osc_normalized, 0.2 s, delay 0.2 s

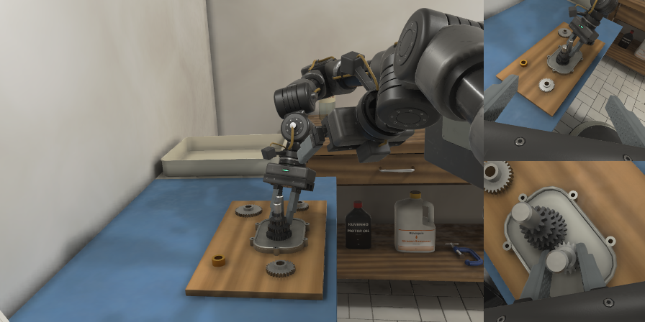R 408 -305 54, 35 35 -87, 71 -71 0, 30. L 383 22 294, 12 -82 -56, -99 -11 -6, 110. Camera 641 731 511, -14 -95 -28, -98 17 -8

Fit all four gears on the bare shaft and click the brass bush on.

[-0.003, -0.001, 0.023, 0.000, 0.000, 0.000, 0.31, 0.000, 0.000, 0.000, 0.000, 0.000, 0.000, -1.00]
